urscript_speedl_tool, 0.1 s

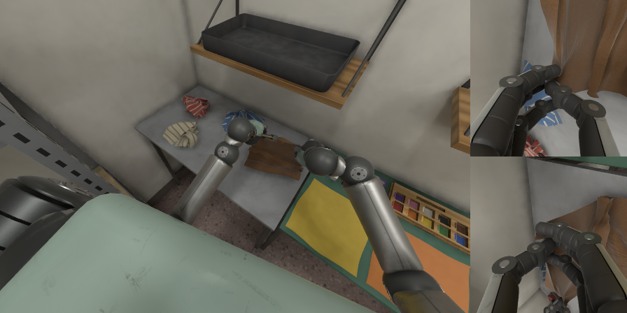R 273 532 410, 21 69 69, -35 72 -60, 0, tips 0 0 141, 23 -5 141, 0 14 149, -23 1 145. L 100 532 496, 37 71 60, -29 70 -66, 0, tips 0 4 144, 23 5 144, 0 -11 149, -23 11 141. Base. Head 23 54. Camera 657, 0 81 58, 100 0 0

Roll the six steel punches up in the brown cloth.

speedl(in_tool([0.000, 0.000, 0.000, 0.00, 0.00, 0.00]), a=5) # right
rq_move(255) # right
set_thumb([0.000, 0.000, 0.000]) # right
set_index([0.000, 0.000, 0.000]) # right
set_middle([0.000, 0.000, 0.000]) # right
set_ring([0.000, 0.000, 0.000]) # right
speedl(in_tool([0.000, 0.000, 0.000, 0.00, 0.00, 0.00]), a=5) # left
rq_move(255) # left
set_thumb([0.000, 0.000, 0.000]) # left
set_index([0.000, 0.000, 0.000]) # left
set_middle([0.000, 0.000, 0.000]) # left
set_ring([0.000, 0.000, 0.000]) # left
set_base([0.000, 0.000, 0.00])
set_head([0.00, 0.00])
